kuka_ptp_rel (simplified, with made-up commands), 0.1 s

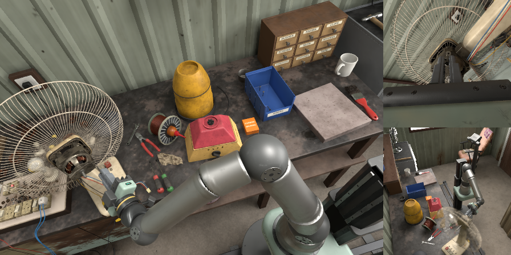R joints 42 22 39 109 60 -72 -97, 596 -284 333, 45 -89 0, 63 32 -71, 8. Torso joints 440. Camera 332 111 975, -5 -59 -81, -96 26 -13

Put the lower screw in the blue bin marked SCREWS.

PTP_REL {A1 1.65, A2 -3.31, A3 -0.34, A4 3.11, A5 1.56, A6 2.50, A7 -0.19}
GRIP(0.0)
